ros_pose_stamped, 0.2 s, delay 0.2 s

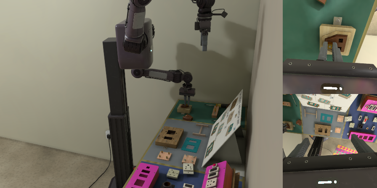R 425 -274 602, 0 0 -100, 0 -100 0, 110. L 359 218 62, 0 0 -100, -97 23 0, 12. Base. Camera 327 -1517 870, -16 91 -38, 99 15 -6
right_pose: {position: {x: 0.4249, y: -0.2740, z: 0.6021}, orientation: {x: 1.000, y: 0.001, z: -0.001, w: 0.000}}
right_gripper: {position: 0.1100}
left_pose: {position: {x: 0.3591, y: 0.2184, z: 0.0625}, orientation: {x: 0.621, y: -0.784, z: -0.002, w: 0.000}}
left_gripper: {position: 0.0119}
base: {forward: 0.0000, left: 0.0000, turn_left: 0.000}

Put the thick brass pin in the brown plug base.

right_pose: {position: {x: 0.4248, y: -0.2741, z: 0.6022}, orientation: {x: 1.000, y: 0.001, z: -0.001, w: -0.001}}
left_pose: {position: {x: 0.3595, y: 0.2179, z: 0.0558}, orientation: {x: 0.621, y: -0.784, z: -0.002, w: 0.000}}
left_gripper: {position: 0.0270}
